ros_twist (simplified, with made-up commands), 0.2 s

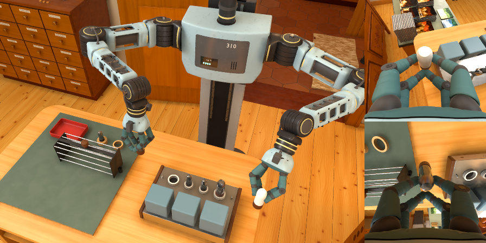R 498 -208 145, 20 -3 -98, 15 99 0, 18, tips 18 -16 129, 19 19 130, -19 4 129, -19 -4 129. L 611 215 194, 70 -25 -67, -34 -94 0, 19, tips 19 17 129, 19 -18 130, -19 -4 130, -19 4 130. Base. Camera 1120 124 976, -67 -18 -72, -26 97 0

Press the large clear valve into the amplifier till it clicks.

right_twist: {linear: {x: 0.094, y: 0.207, z: 0.032}, angular: {x: -0.01, y: -0.01, z: -0.11}}
right_gripper: {position: 0.003}
right_thumb: {thumb_x: 0.000, thumb_y: 0.000, thumb_z: 0.000}
right_index: {index_x: 0.000, index_y: 0.000, index_z: 0.000}
right_middle: {middle_x: 0.000, middle_y: 0.000, middle_z: 0.000}
right_ring: {ring_x: 0.000, ring_y: 0.000, ring_z: 0.000}
left_twist: {linear: {x: -0.002, y: 0.000, z: 0.001}, angular: {x: 0.00, y: 0.00, z: 0.00}}
left_gripper: {position: 0.004}
left_thumb: {thumb_x: 0.000, thumb_y: 0.000, thumb_z: 0.000}
left_index: {index_x: 0.000, index_y: 0.000, index_z: 0.000}
left_middle: {middle_x: 0.000, middle_y: 0.000, middle_z: 0.000}
left_ring: {ring_x: 0.000, ring_y: 0.000, ring_z: 0.000}
cmd_vel: {linear: {x: 0.000, y: 0.000}, angular: {z: 0.00}}
